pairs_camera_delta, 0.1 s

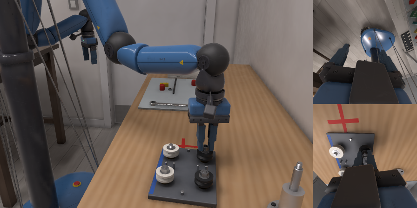R 128 105 697, 0 92 39, 100 -1 1, 17. L -360 -240 1461, 0 92 38, 58 31 -75, 94. Base. Camera 427, 0 -92 -38

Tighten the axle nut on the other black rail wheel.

R: position x=+0 y=+0 z=+0 rotation rx=-0.1 ry=+0.2 rz=+0.0 grip=-17 | base forward=+0 left=+0 turn_left=+0.0
